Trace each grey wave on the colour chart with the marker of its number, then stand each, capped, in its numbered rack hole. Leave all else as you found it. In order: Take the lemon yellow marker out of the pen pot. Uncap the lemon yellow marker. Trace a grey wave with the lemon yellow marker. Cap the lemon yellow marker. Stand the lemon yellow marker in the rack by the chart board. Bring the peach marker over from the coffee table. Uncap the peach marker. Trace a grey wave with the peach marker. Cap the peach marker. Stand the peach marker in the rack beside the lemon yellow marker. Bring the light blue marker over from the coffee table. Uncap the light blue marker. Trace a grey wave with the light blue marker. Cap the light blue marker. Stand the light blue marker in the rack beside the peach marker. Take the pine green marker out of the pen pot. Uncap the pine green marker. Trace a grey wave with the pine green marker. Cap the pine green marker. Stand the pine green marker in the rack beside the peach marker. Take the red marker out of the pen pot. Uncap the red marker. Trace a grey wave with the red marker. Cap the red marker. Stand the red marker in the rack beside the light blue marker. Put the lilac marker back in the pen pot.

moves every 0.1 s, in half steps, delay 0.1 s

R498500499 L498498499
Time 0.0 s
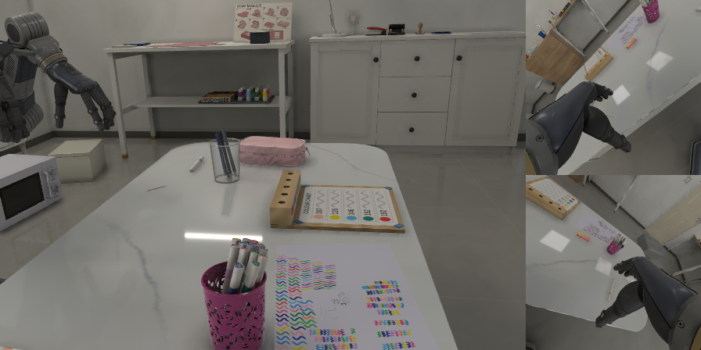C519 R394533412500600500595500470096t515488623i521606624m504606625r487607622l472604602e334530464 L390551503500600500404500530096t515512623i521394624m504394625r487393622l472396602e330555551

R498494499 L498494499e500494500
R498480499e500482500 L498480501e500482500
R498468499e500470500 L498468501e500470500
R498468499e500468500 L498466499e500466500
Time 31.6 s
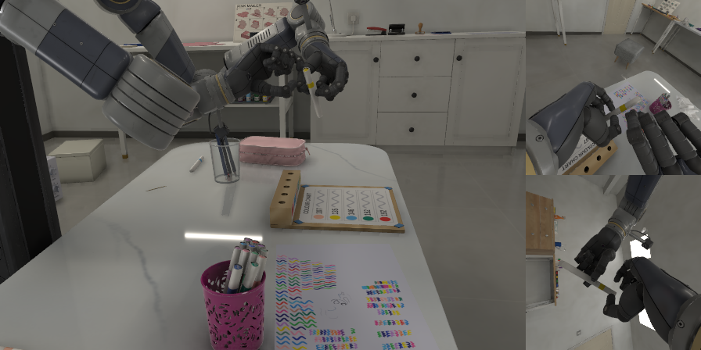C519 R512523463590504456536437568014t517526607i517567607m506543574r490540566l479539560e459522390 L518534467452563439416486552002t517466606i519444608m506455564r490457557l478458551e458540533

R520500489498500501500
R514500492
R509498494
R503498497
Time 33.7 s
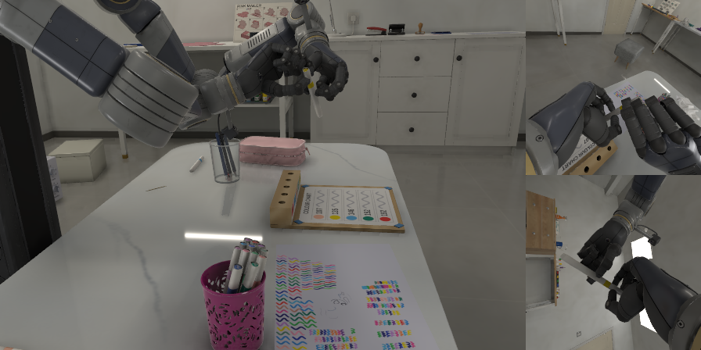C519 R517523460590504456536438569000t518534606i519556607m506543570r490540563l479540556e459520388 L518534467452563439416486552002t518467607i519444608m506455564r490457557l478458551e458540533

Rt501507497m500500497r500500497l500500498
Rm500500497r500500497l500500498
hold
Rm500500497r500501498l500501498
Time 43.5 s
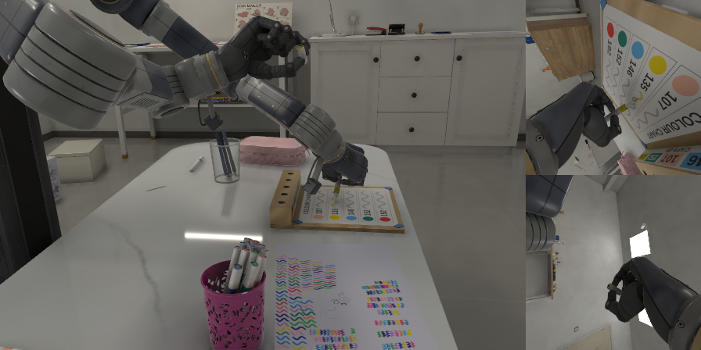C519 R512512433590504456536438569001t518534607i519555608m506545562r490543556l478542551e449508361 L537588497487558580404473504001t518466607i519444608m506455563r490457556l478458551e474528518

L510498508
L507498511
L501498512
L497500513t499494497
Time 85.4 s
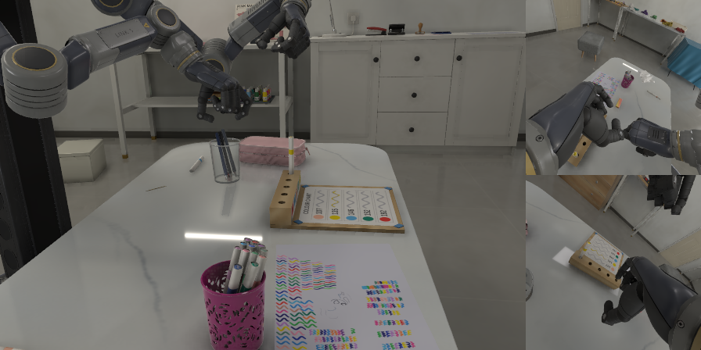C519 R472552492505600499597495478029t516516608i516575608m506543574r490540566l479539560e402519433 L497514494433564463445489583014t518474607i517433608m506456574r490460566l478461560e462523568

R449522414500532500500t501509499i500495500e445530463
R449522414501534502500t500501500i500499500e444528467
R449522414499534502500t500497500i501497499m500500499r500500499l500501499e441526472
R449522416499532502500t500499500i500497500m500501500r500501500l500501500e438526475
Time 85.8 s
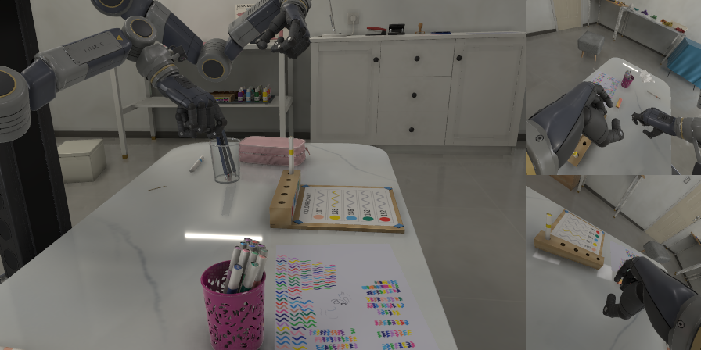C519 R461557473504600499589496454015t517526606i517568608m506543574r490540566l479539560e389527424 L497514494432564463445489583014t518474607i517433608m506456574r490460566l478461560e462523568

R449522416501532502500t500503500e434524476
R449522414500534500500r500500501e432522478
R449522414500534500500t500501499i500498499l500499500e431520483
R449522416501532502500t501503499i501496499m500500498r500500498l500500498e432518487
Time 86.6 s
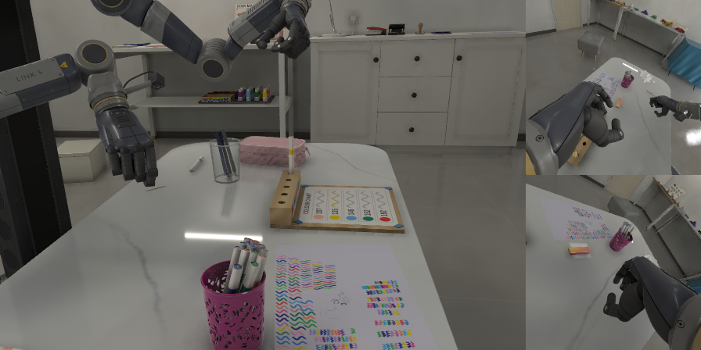C519 R439567435502600499555498417011t517528606i518564607m506543573r490540565l479539559e359536416 L497514494432564463445489583014t518474607i517433608m506456574r490460566l478461560e462523568

R451524416500534500500l500500501e445506502
R449522416501534502500e450504505
R449522416501532502500e454502506
R449522416501532502500e458502507
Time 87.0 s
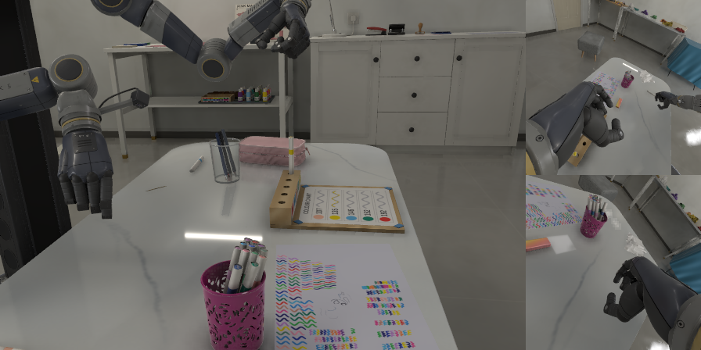C519 R428572416502600499532499405012t517528607i518566607m506544574r490540566l479539560e345537417 L497514494432564463445489583014t518474607i517433608m506456574r490460566l478461560e462523568

R449522416500532500500e465502507
R451522416500532500500e470500506
R449522416501534502500e476500504
R449522416501534502500e482498503
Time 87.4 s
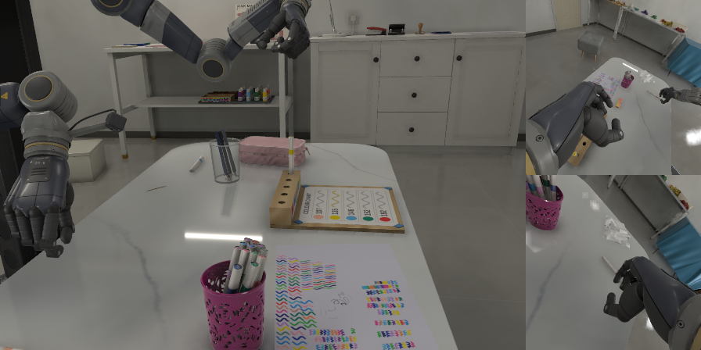C519 R417577397501600500508499400012t517528607i518566607m506544574r490540566l479539560e336538418 L497514494433564463445489582014t518474607i517433608m506456574r490460566l478461560e462523568

R452522419498532501500e487498499
R456524425498528501500e491498498
R464532441500522500500e496500501
R476542463500514500500
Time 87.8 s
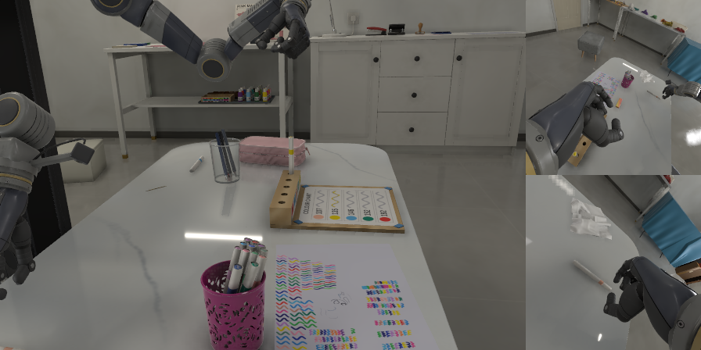C519 R407583379500600500484500401012t517528607i518566607m506544574r490540566l479539560e333538419 L497514494433564463445489582014t518474607i517433608m506456574r490460566l478461560e462523568

R487542483500508500500
R497530495
R500518500
hold
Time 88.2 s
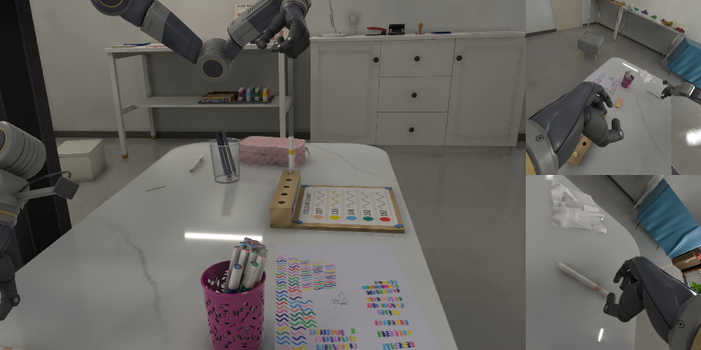C519 R404591374500600500477500403012t517528607i518566607m506544574r490540566l479539560e333539420 L497514494433564463445489582014t518474607i517433608m506456574r490460566l478461560e462523568

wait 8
R500500500
hold
hold
hold
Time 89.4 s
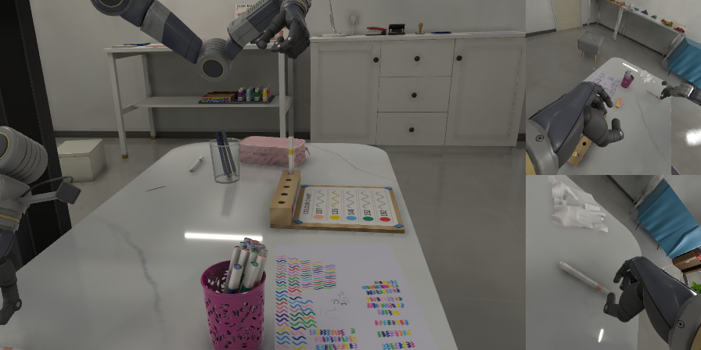C519 R404592374500600500477500403012t517528607i518566607m506544574r490540566l479539560e333539421 L497514494433564463445489583014t518474607i517433608m506456574r490460566l478461560e462523568

R500506500
R500514500
R500524500500502500500
R498528501
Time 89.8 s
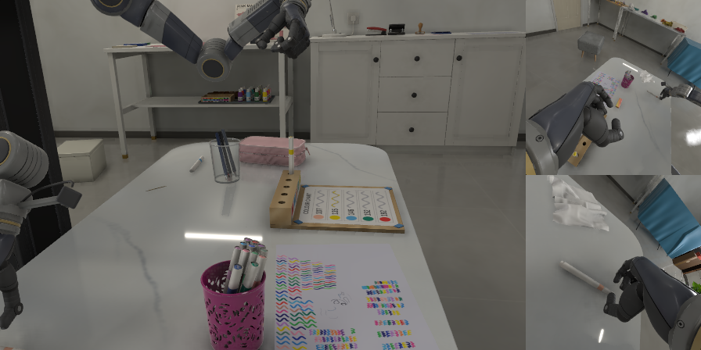C519 R404595374500600500477500403012t517528607i518566607m506544574r490540566l479539560e334539421 L497514494433564463445489583014t518474607i517433608m506456574r490460566l478461560e462523568

R498524501e502502501
R498520501e502500499
R498516501e502500501
R499512502e502500501
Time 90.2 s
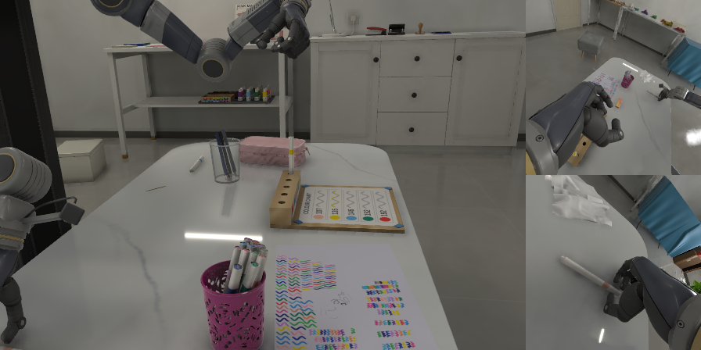C519 R404600373500600500476500403012t517528607i518566607m506544574r490540566l479539560e335540422 L497514494433564463445489583014t518474607i517433608m506456574r490460566l478461560e462523568

hold
hold
Rt500504500i500496501
Rt500505500
Ri500495501
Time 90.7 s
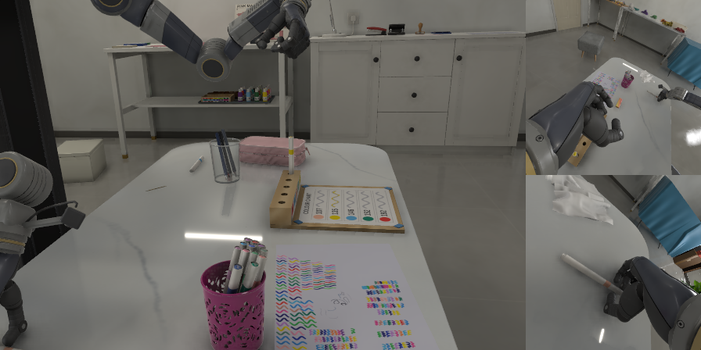C519 R404601374500600500476500403011t517529607i518565608m506544574r490540566l479539560e335540422 L497514494433564463445489583014t518474607i517433608m506456574r490460566l478461560e462523568

R500500500i500495500
Rt500501500i501495500
Rt500502500i501495500
Rt500502500i500495500
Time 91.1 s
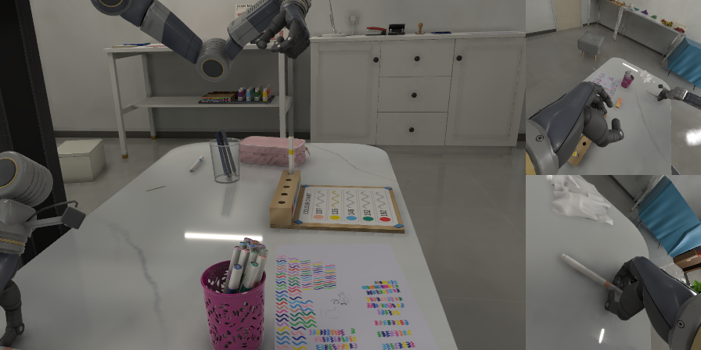C519 R404601374500600500476500403003t517533607i518559608m506544574r490540566l479539560e335540422 L497514494433564463445489583014t518474607i517433608m506456574r490460566l478461560e462523568

Rt500499499i500499499
Rt501502498i501497498m500500499r500500499l500500499
Rt501506496i501495496m500500497r500500497l500500497
Rt501507497i501494497l501500497
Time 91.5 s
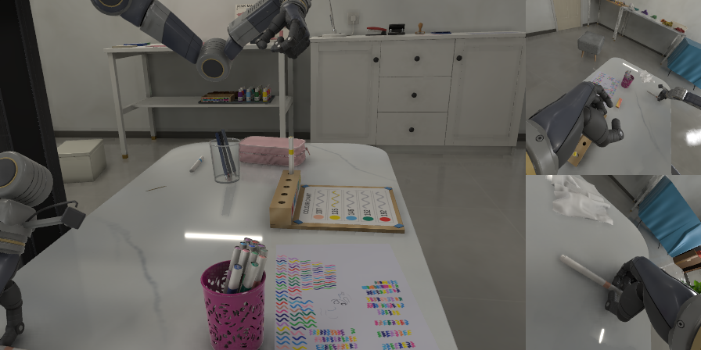C519 R404601374500600500476500403002t517533606i519557608m506544574r490540566l479539560e335540422 L497514494433564463445489583014t518474607i517433608m506456574r490460566l478461560e462523568

Rt501507497i501493497m500500497r500500497
Rm500500497r500500497l501501497
Rm500500497
Ri501493496m500500497r500500497l500500498
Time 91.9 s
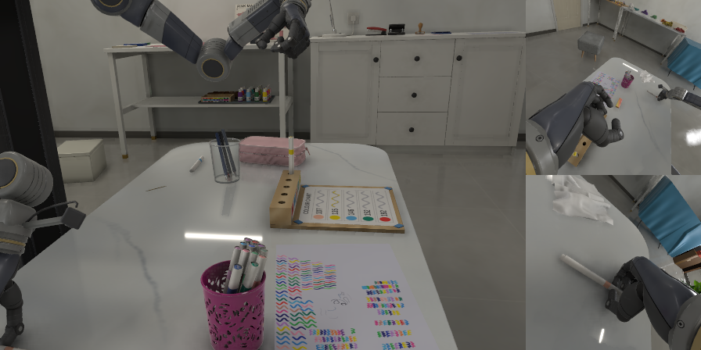C519 R404601374500600500476500403000t518535606i519556608m507544570r490540562l479539556e335540422 L497514494433564463445489583014t518474607i517433608m506456574r490460566l478461560e462523568

Rm500500497r500500497l500500498 L498500499
R498496501t500506498i501493497m500500497l500500498 L489506490
R498488501i501494497m500500497r500501498l500501498 L480516478
R498470501t500505498m500500497r500501498 L470530462500498500500
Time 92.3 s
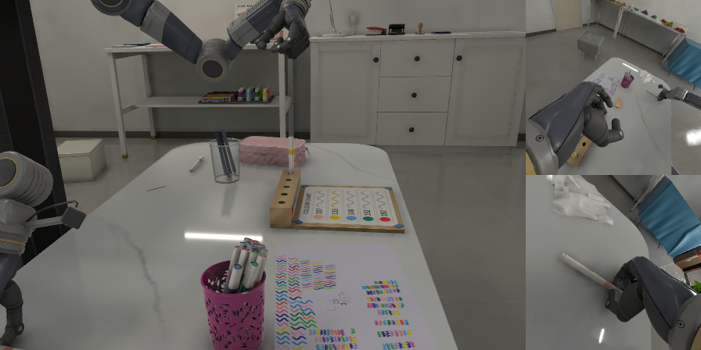C519 R404601374500600500476500403000t518535606i519556608m507544566r490540559l479540553e335540422 L496515493433564463445489583014t518474607i517433608m506456574r490460566l478461560e462524568

R500452500m500501498l500501499 L462540450
R505436503496496501500r499501499l500501499 L457544447501498502500
R514426507492492502500m500501499e504482476 L460544448
R532430512487482507500r500501499l500501499e516478467 L469536459
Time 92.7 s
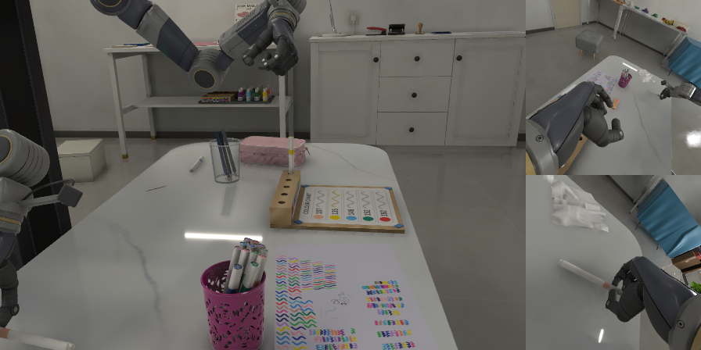C519 R404593374500600500476500403000t517535606i519556608m507544563r490541557l479541552e334539420 L489522484433564462444489582014t518474607i517433608m506456574r490460566l478461560e457530564

R551444520480472511500e529480468 L478524473
R564458525474464513500e538480472 L488512487
R572464529471460514500e544478472
R572466529471460516500e549476473
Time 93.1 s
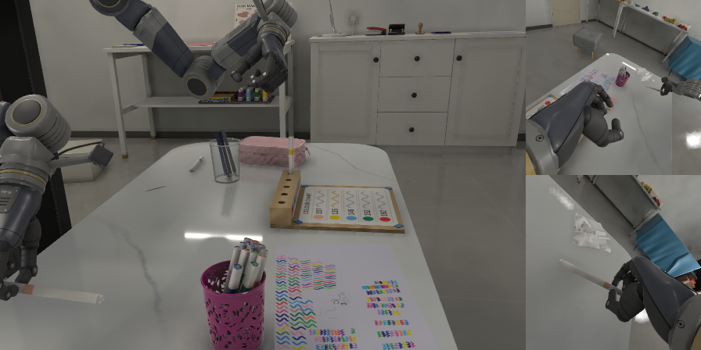C519 R413579376495599487493487401001t517535606i519556608m507545562r490542556l478542551e339534414 L483529476432563462444488582014t518474607i517433608m506456574r490460566l478461560e454534562

R570466529471460516500e549476475
R568464532471460514500e548476479
R568464538470460512500t501504498r499501500e547476484
R564462549470462510500e548478487
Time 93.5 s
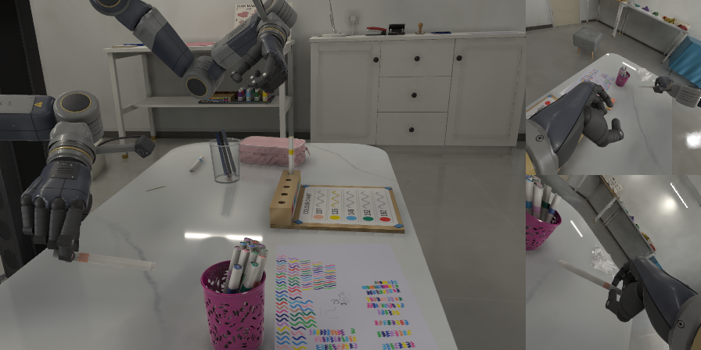C519 R430571383491591460530464412001t517535606i519556608m507545562r490542556l478542551e350529408 L483529476432563462443488582014t518474607i517433608m506456574r490460566l478461560e454534562

R561460559469464508500e552482493
R560458565469466506500e555482496
R559456569468466504500e558480499
R557456570468466504500e558478501
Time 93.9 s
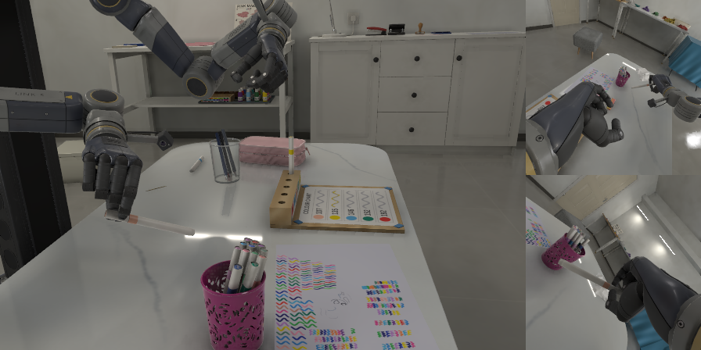C519 R445561394500578438555448434001t518535606i519556608m507545562r490543556l478542551e361524406 L483529476432563462443488582014t518474607i517433608m506456574r490460566l478461560e454534562

R557458570468468504500e559478505
R557458570470468504500e558476508
R554458571470468504500e554476509
R542458576469470502500e551478512
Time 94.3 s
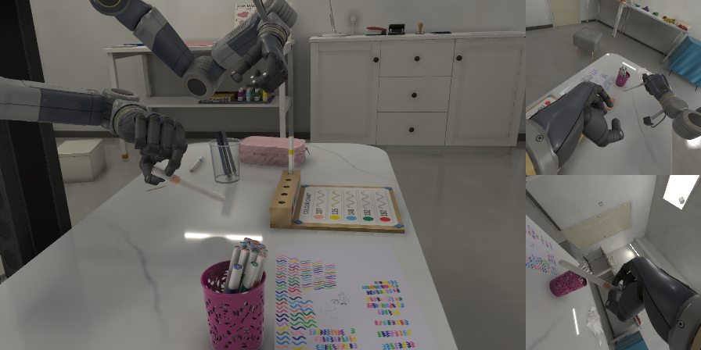C519 R459551409515561423570438464001t518535606i519556608m507545562r490543556l478542551e374519407 L484529476432563462443488582014t518474607i517433608m506456574r490460566l478461560e454534562

R530460583471472499500e548482517 L498498501
R521462588472474497500e544484519
R515462589472474495500e545486523
R513462592473476492500e546486525
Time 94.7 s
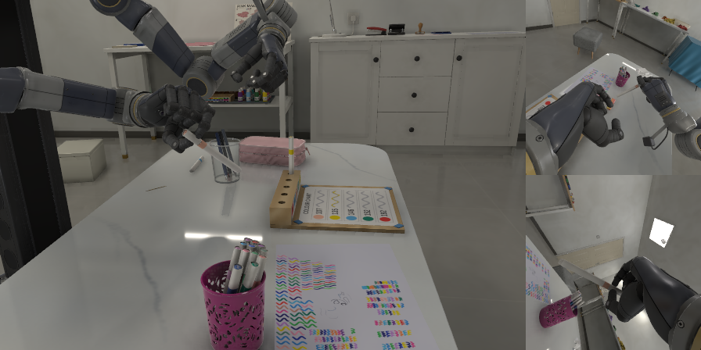C519 R467542427533543416574433495001t518535606i519556608m507545562r490543556l478542551e385515411 L484529476432563462443488582014t518474607i517433608m506456574r490460566l478461560e454534562

R513464592473476492500e547486529
R515462589471476493500e545482530
R514462587473476492500e543480530
R514464585474476494500e541476531
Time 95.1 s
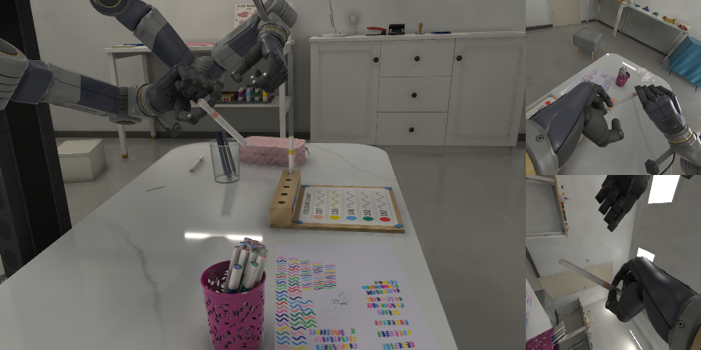C519 R471533447550522417569431523001t518535606i519556608m507545562r490543556l478542551e396512417 L484529476432563462443488582014t518474607i517433608m506456574r490460566l478461560e454534562

R513466581476478496500
R510474562483482496500
R504482538487488497500
R501490518
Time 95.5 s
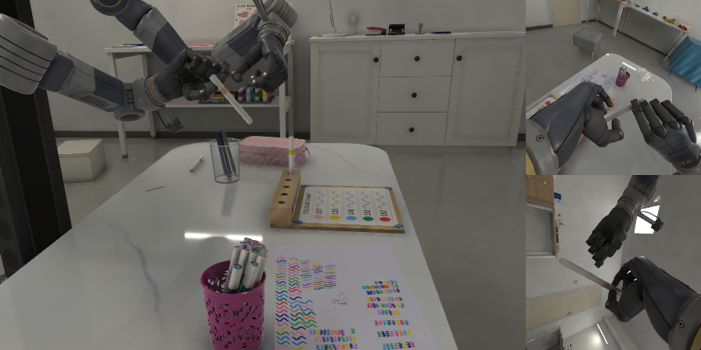C519 R475525465564506423561435545001t518535606i519556608m507545562r490543556l478542551e403507424 L484529476432563462443488582014t518474607i517433608m506456574r490460566l478461560e454534562

hold
hold
hold
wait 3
Re490512494
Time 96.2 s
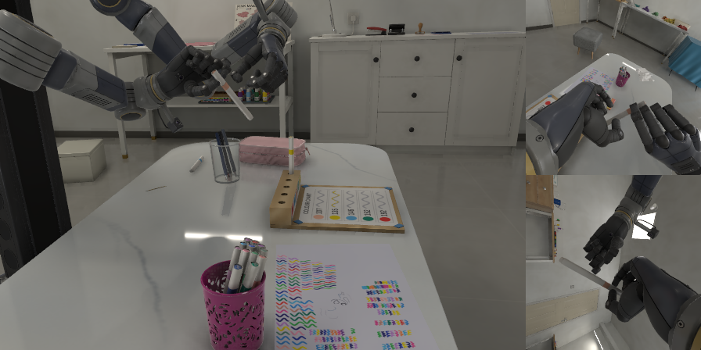C519 R475524467566504425560436549001t518535606i519556608m507545562r490543556l478542551e404507424 L484529476432563462443488582014t518474607i517433608m506456574r490460566l478461560e454534562

Re475536492
Re463554491
Re455562495
Rt500504499i501494496e454560499
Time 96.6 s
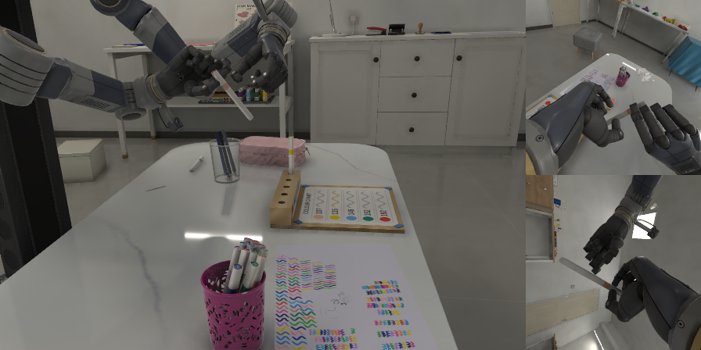C519 R475524467565504425560436549001t518535606i519556608m507545562r490543556l478542551e399514423 L484529476432563462443488582014t518474607i517433608m506456574r490460566l478461560e454534562

Re453558504
Re458550507
hold
hold
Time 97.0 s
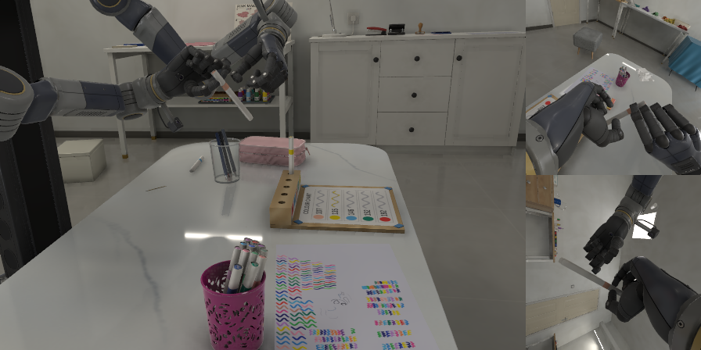C519 R475524467565504424560436548001t518534606i519556608m507545562r490543556l478542551e390526424 L484529476432563462443488582014t518474607i517433608m506456574r490460566l478461560e454534562

hold
R498500499499500498500
hold
R498498501
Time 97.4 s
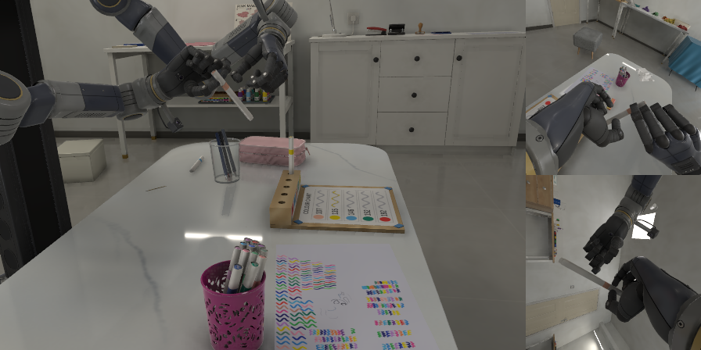C519 R475524467566503425559436549001t517534606i519556608m507545562r490543556l478542551e389527424 L484529476432563462443488582014t518474607i517433608m506456574r490460566l478461560e454534562

hold
hold
hold
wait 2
L495504495498500501500
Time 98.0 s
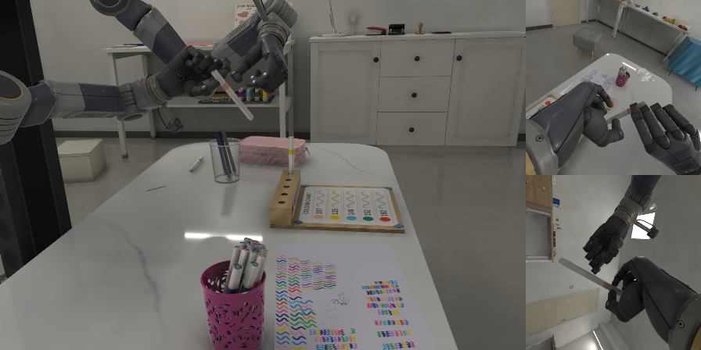C519 R475524467566503425559436549001t517534606i519556608m507545562r490543556l478542551e389527424 L484529476432563462443488582014t518474607i517433608m506456574r490460566l478461560e454534562

L492508492496502501500
L487514489494504502500
L484516486494504502500
L480516487
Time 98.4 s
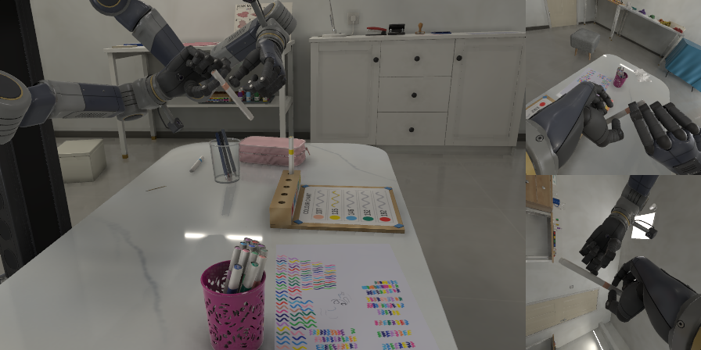C519 R475524467566503425559436549001t517534606i519556608m507545562r490543556l478542551e389527424 L482532474431561461445491583014t518474607i517433608m506456574r490460566l478461560e452536561

L480514489
L483512492
L488508495
L493502498
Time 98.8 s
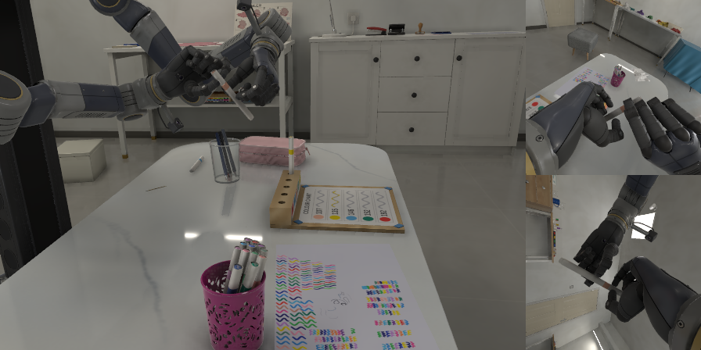C519 R475524467566503425559436549001t517534607i519556608m507545562r490543556l478542551e389527424 L479535472431561461446491583014t518474607i517433608m506456574r490460566l478461560e449538560

L496500499
hold
Lt500495500i500505500
hold
Li501505500
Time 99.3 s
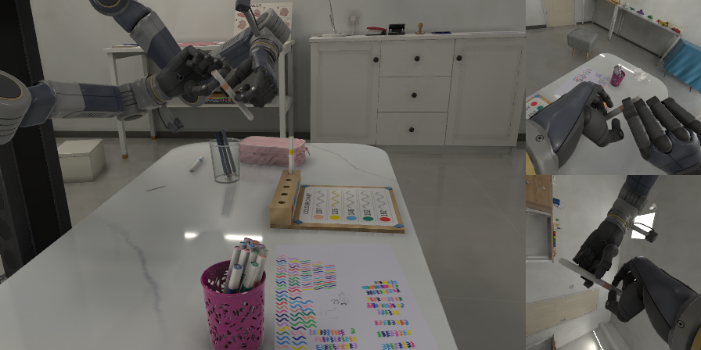C519 R475524467566503425559436549001t517534607i519556608m507545562r490543556l478542551e389527424 L478535472431561461446491583013t518473607i517434608m506456574r490460566l478461560e449539560

Lt500498500i501506500
hold
Lt500498500i500505500
Lt500497500i500506500
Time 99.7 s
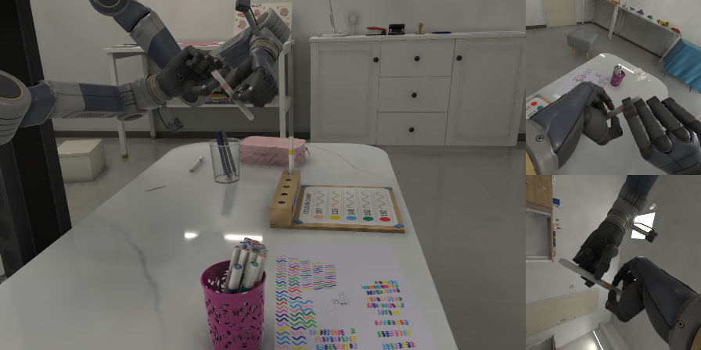C519 R475524467566503425559436549001t517534607i519556608m507545562r490543556l478542551e389527424 L478535472431561461446491583005t518468607i518441608m506456574r490460566l478461560e449539560

hold
Lt500500498i500502498
Lt500496497i501504496m500500498r500500498l501499498
Lt501493496i502506495m500500497r500500497
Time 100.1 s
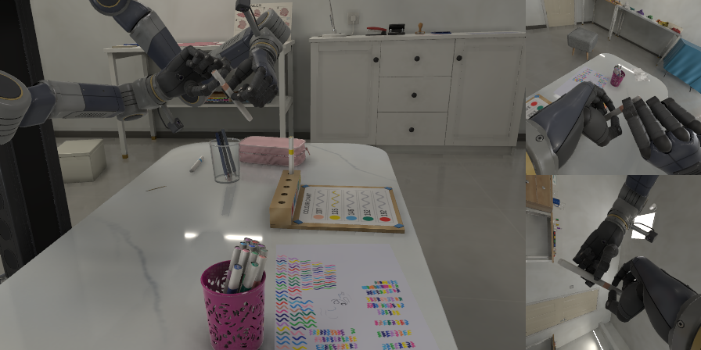C519 R475524467566503425559436549001t517534607i519556608m507545562r490543556l478542551e389527424 L478535472431561461446491583003t517468607i518444609m506456574r490460566l478461560e449539560

Lm500500497l501499497
Lt501493497i501508497m500500497r500500497
Li501508496m500500497r500500497l501500498
Lm500500497l500500498
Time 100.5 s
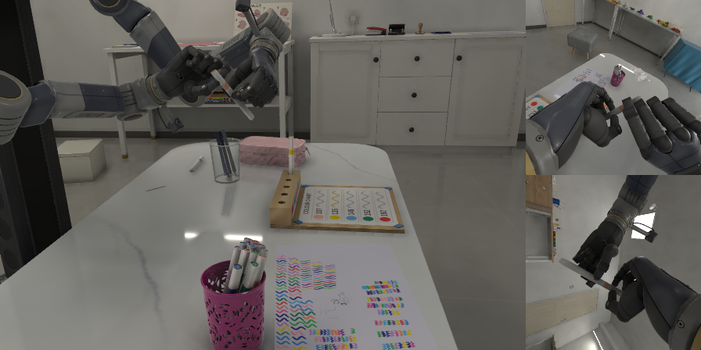C519 R475524467566503425559436549001t517534606i519556608m507545562r490543556l478542551e389527424 L478535472431561461446491583001t518466606i519444608m507456571r490460563l479460557e449539560

Lt500493497m500500497r500500497l500500498
hold
Lm500500497r500499497l500499498
hold
Lt501493496m500500497r500499498l500499498 B501499501
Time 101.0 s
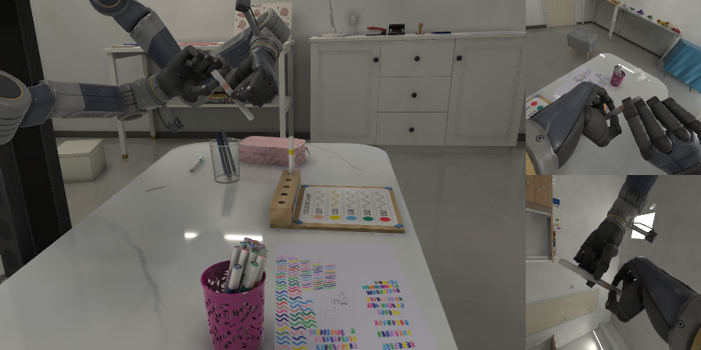C519 R475524467566503425559436549001t517534606i519556608m507545562r490543556l478542551e389527424 L478535472431561461446491583001t518466606i520444608m507456566r490459559l478460554e449539560

B505496506
B514489515
Lt501493497m500499499r500499499l500499499 B524480526
L500502494500500500500 B533473536
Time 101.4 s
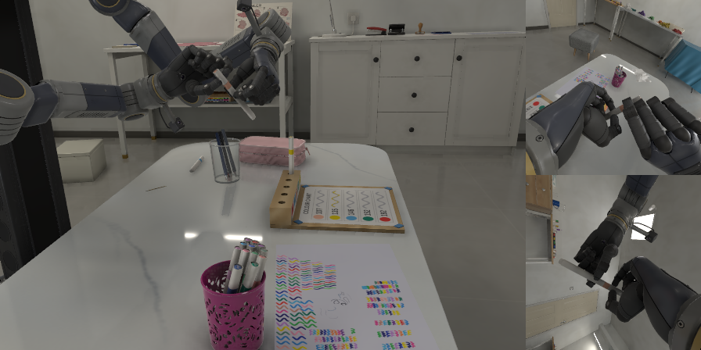C519 R477524467567503426558436550001t517534606i519556608m507545562r490543556l478542551e392527422 L480535472432561460444491582000t518466606i520444608m507456564r490459557l478459552e449539559

B540468544
B545465549
B548463553
B549462554
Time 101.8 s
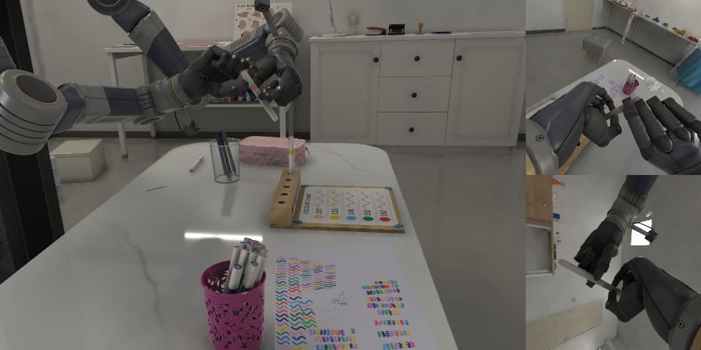C519 R491524462576503435551436557001t517534606i519556608m507545562r490543556l478542551e413527407 L493535467437561451434491574001t518466606i520444608m507455563r490458556l478458551e451539550

B548463553
B544466548
B538470542
B531475535
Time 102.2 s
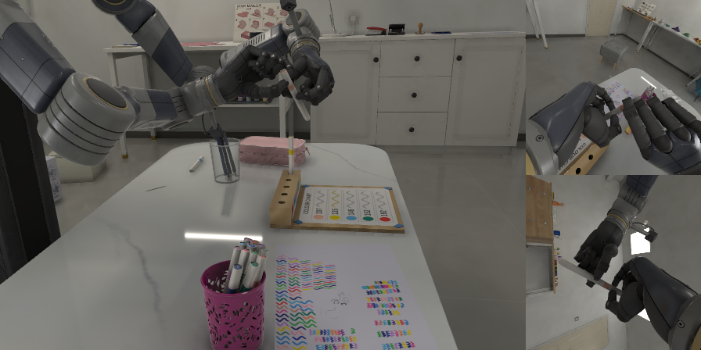C519 R509524459586503448541436564001t517534606i519556608m507545562r490543556l478542551e441527392 L511535464446561442422491563001t518466606i520444608m507455563r490458556l478458551e455539540

B523482525
B513490514
hold
hold
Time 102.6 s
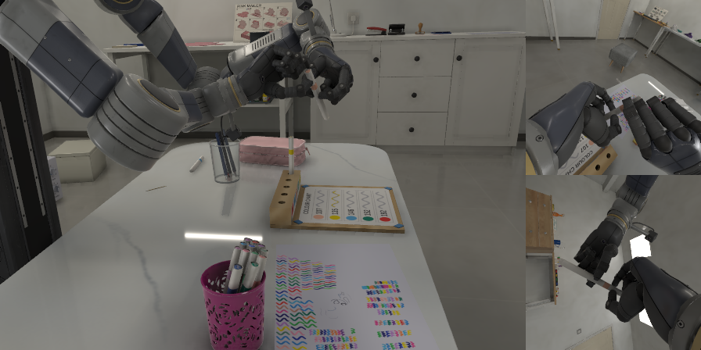C519 R519524459589503455536436568001t517534606i519556608m507545562r490543556l478542551e455527387 L520536464451561438418491556001t518466606i520444608m507455563r490458556l478458551e458539536

hold
hold
L501500498
hold
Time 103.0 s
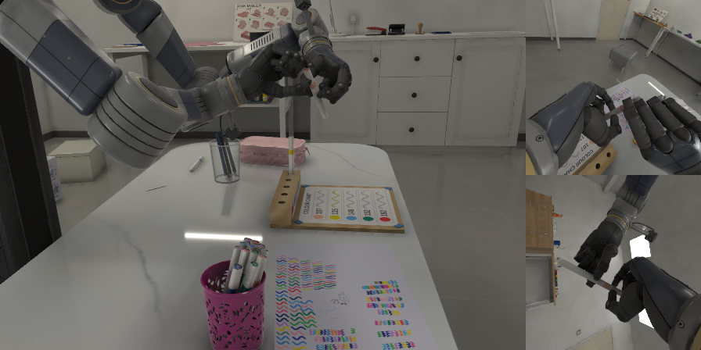C519 R518524460589503455536436568001t517534606i519556608m507545562r490543556l478542551e455527387 L519535465451561437418491556001t518466606i520444608m507455563r490458556l478458551e458539536

hold
hold
Rt501507497i502493496m500500501l500500501 Lt501491496i501510494r500499500
Rt502514493i503487491m500500502r500500501l501499501 Lt502484491i502516489m500500501l501501501
R497496497t502521488i504481486 L500502500t503480488i504519486
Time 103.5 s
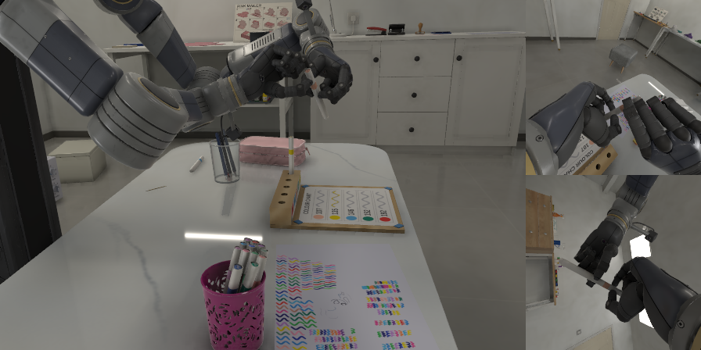C519 R518524460589503455536436568001t517534606i519556608m507545563r490543556l478542551e455527387 L519535465451561437418491556001t518466606i519444608m507455563r490458556l478458551e458539536

R497494495i504481485m500499500 L501506504i504519486
R496490493t502520488i504480485m500500499r500500499 L502508506t503479488i504520486m500500499l500500499
R494486493t502520488l500501499 L502510508l500499499
R494488493r500501499 L502508506
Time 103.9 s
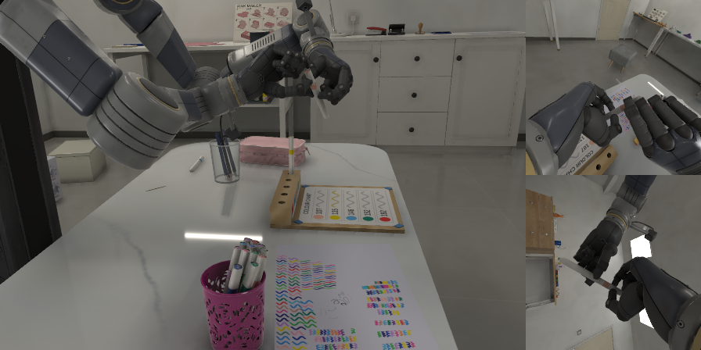C519 R518523459589503455536436568000t518536606i519556608m507545564r490543557l479541552e455526386 L519536466451561438418491556000t518465606i519445608m507455564r490457557l478459552e458539536

R495492495 L501506504
hold
R498498499
hold
